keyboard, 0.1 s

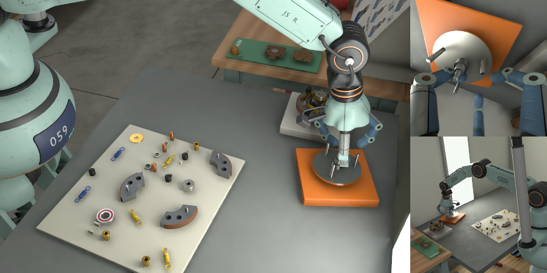R 297 664 691, 20 98 -3, 30 -3 95, 46, tips 0 -31 133, 27 16 132, -27 16 133. Base. Camera 717, 0 67 74, 100 0 0

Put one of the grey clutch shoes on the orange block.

> a6 w3
